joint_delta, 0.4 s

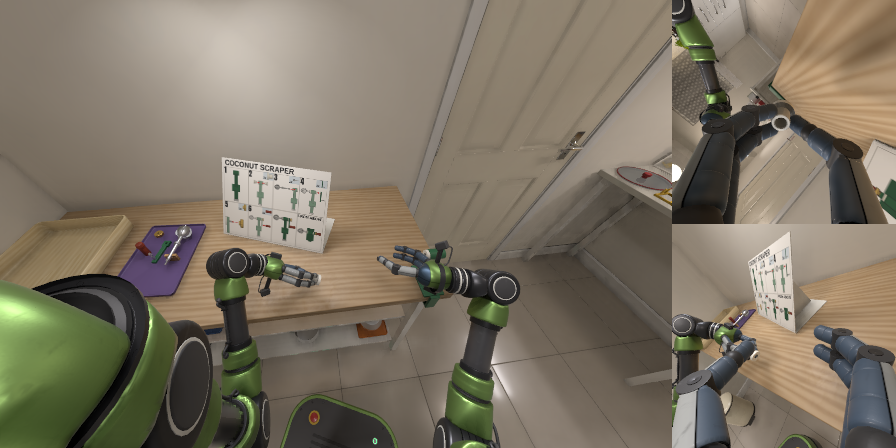R joints 5 5 120 102 -99 67, 493 -23 1056, 42 87 -26, 76 -49 -43, 65, tips 0 -42 145, 12 41 147, -12 41 147. L joints 29 -7 135 39 -101 -118, 428 194 954, 22 -88 -41, 64 45 -62, 10, tips 0 13 145, 12 -15 146, -12 -13 146. Torso joints 543. Base. Head 16 46. Camera 110 22 1550, 67 19 -72, 28 -96 0

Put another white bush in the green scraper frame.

R540441498568577809501t500500500i500500500m500500500 L303505461569609627490t500492497i500507498m500506498 B500500500 E500500
